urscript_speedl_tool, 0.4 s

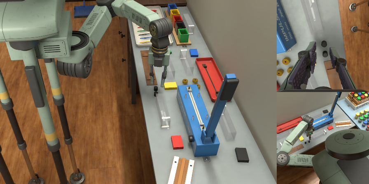R 88 831 1033, 0 100 -4, -99 0 13, 30. Base. Camera 921, 0 66 76, 100 -1 0

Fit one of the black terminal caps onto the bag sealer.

speedl(in_tool([-0.012, 0.008, 0.085, 0.00, 0.01, 0.01]), a=5)
rq_move(191)
set_base([0.000, 0.000, 0.000])
